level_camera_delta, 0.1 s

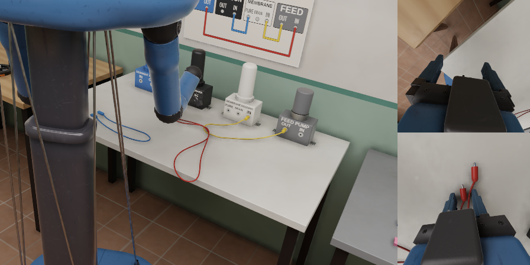R -50 776 1573, -38 92 6, 16 0 99, 38. L -565 708 1617, 8 99 12, 98 -10 19, 94. Base. Camera 1593, 5 48 88, 99 -10 0

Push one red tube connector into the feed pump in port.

R500500500 L500500500 B500500500
